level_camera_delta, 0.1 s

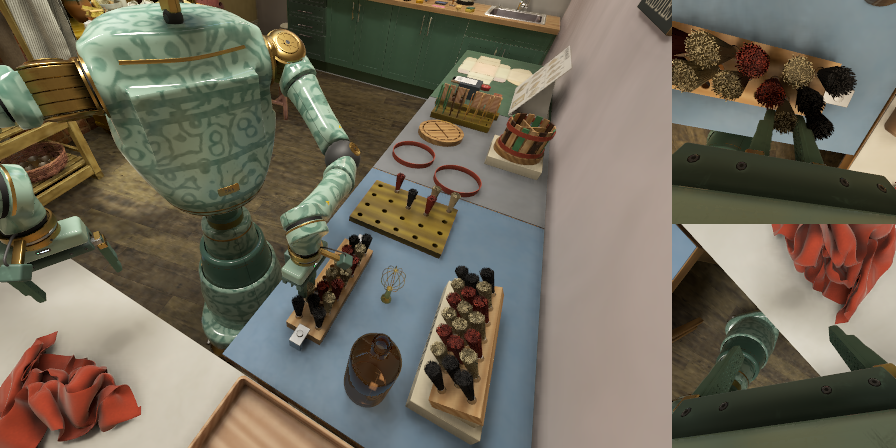R -446 503 314, 1 100 0, -82 0 -58, 110. L -30 614 383, 1 100 -1, -48 0 -88, 24. Base. Camera 710, 5 72 69, 100 -6 0

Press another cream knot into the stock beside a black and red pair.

R500500501 L500497501500500500515 B500500500
